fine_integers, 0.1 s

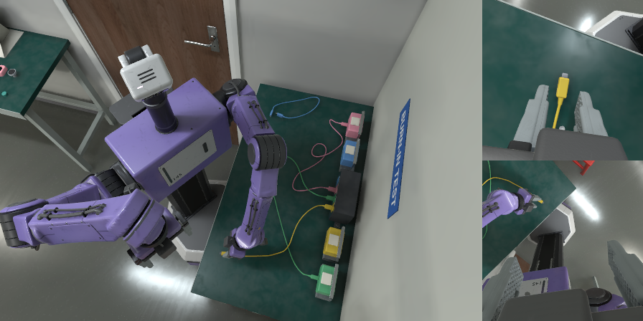R 377 -195 630, 0 0 -100, 0 -100 0, 94. L 357 -68 60, -23 -36 -90, -70 70 -10, 31. Base. Camera 625 -149 1381, -35 25 -90, 65 76 -5
37719,-19521,62959,-31405,-26,-15,9400,35666,-6795,6042,10290,-25567,3589,3104,0,0,0

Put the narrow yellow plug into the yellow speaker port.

37712,-19497,62967,-31403,-25,-18,9400,35433,-7208,4344,10265,-25614,3762,3103,29,0,0
